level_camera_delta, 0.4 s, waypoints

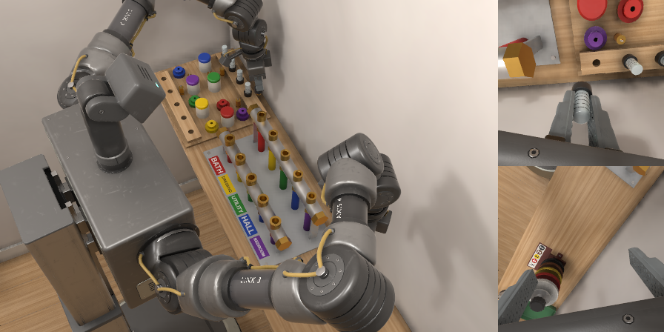R 206 1035 565, 0 100 0, 34 0 94, 110. L 17 1262 1212, 12 99 1, -10 0 100, 17. Base. Camera 1422, -1 81 59, 100 1 0

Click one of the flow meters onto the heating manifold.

R500500500 L531443406500512500492 B500500500
